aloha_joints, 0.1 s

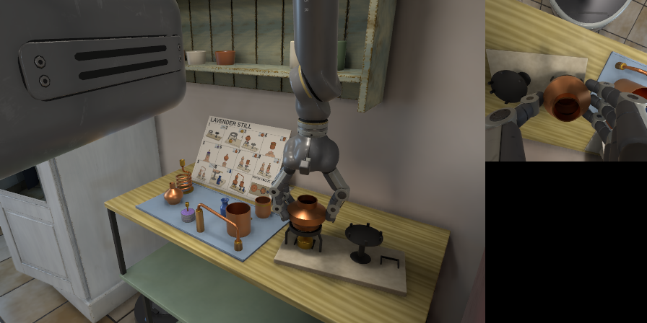R joints 20 63 5 101 -19 19 -98, 551 -140 113, 0 0 -100, 2 100 0, 79, tips 0 -51 176, 30 43 178, 0 52 178, -30 42 178. Torso joints 894. Base. Camera -84 -228 484, 87 33 -38, 34 -94 -2
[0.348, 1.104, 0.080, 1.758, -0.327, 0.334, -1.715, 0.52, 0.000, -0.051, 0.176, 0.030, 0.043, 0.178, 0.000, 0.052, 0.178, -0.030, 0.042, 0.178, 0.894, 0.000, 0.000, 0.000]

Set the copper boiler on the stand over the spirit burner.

[0.347, 1.114, 0.079, 1.752, -0.327, 0.327, -1.712, 0.42, 0.000, -0.038, 0.175, 0.030, 0.038, 0.177, 0.000, 0.038, 0.177, -0.030, 0.038, 0.177, 0.894, 0.000, 0.000, 0.000]
